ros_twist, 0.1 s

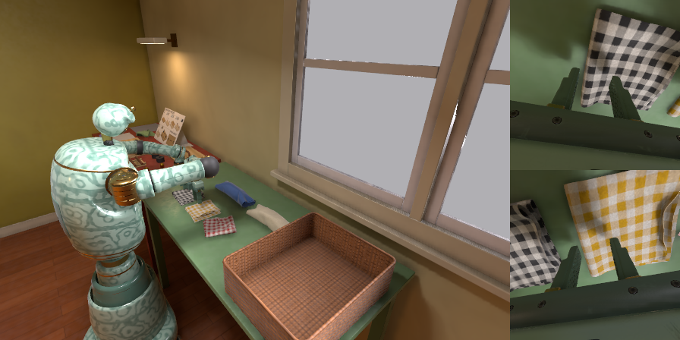R 444 -15 45, 0 -5 -100, -2 -100 5, 41. L 450 182 46, 0 -4 -100, -3 -100 4, 42. Base. Camera -77 -1208 819, 55 72 -43, 79 -61 0

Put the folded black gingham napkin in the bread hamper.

right_twist: {linear: {x: 0.001, y: 0.008, z: -0.069}, angular: {x: 0.00, y: 0.00, z: 0.00}}
right_gripper: {position: 0.041}
left_twist: {linear: {x: 0.003, y: -0.010, z: -0.070}, angular: {x: 0.00, y: 0.04, z: 0.04}}
left_gripper: {position: 0.042}
cmd_vel: {linear: {x: 0.000, y: 0.000}, angular: {z: 0.00}}
